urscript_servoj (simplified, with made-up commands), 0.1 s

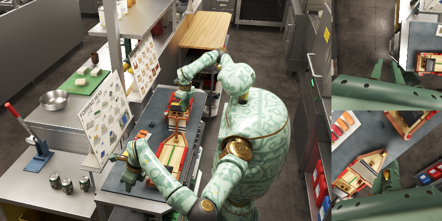R joints 125 64 -111 129 138 -103 122, 347 -257 1119, -3 4 -100, -46 -89 -2, 20. L joints 113 80 -89 113 132 -113 61, 424 398 1177, 25 -5 -97, -18 -98 0, 24. Torso joints 387. Base. Camera 69 1137 2081, 22 -79 -57, -97 -26 -2
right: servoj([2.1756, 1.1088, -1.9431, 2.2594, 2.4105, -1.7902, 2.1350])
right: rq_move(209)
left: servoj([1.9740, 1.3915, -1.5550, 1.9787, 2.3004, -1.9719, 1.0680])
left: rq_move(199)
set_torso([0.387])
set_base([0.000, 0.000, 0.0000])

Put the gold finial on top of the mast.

right: servoj([2.2381, 0.9172, -1.9038, 2.1707, 2.5269, -1.7920, 2.2155])
right: rq_move(255)
left: servoj([1.9740, 1.3922, -1.5548, 1.9777, 2.3008, -1.9711, 1.0658])
set_base([0.000, 0.000, 0.0001])
